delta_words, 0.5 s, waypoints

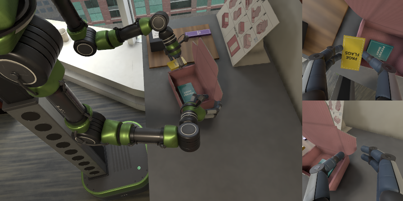R 146 816 504, 68 41 61, 66 1 -75, 40, tips 0 -29 145, 12 28 147, -12 28 147. L 27 870 769, 15 98 12, 46 4 -89, 44, tips 0 30 145, 12 -31 147, -12 -33 146. Base. Camera 1789, -10 84 54, 99 11 0

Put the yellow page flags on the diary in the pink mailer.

R right 0 close 1t500500500i500500500m500500499 L right 44 down 11 near 105 cw 11 tipleft 1 close 15t500488497i500517496m500503499 B500500500
